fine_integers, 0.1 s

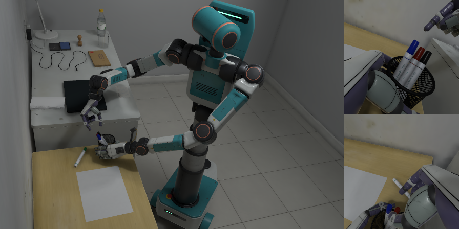R 403 -433 177, 18 62 -77, 71 -62 -34, 23, tips 15 16 122, 15 72 122, 6 36 86, -8 31 78, -18 32 70. L 376 -378 57, -37 -79 -50, -91 42 0, 93, tips 15 10 122, 21 -104 119, 4 -105 123, -13 -106 119, -28 -102 98. Camera 1488 370 1267, -76 -28 -59, -44 89 13
40316,-43329,17728,-23605,-9086,-5620,2260,1490,1631,12166,1548,7177,12245,596,3604,8584,-829,3127,7757,-1788,3213,6977,37573,-37784,5664,11623,-18269,6731,9310,1501,971,12203,2123,-10353,11901,399,-10495,12289,-1254,-10559,11938,-2836,-10152,9841

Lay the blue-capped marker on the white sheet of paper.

40281,-43289,17775,-23609,-9075,-5611,2225,1488,1902,12176,1453,7513,12282,688,3656,8682,-838,3114,7698,-1809,3317,7090,37547,-37756,5611,11643,-18272,6740,9310,1500,971,12203,2124,-10341,11905,399,-10495,12289,-1254,-10559,11938,-2836,-10152,9841
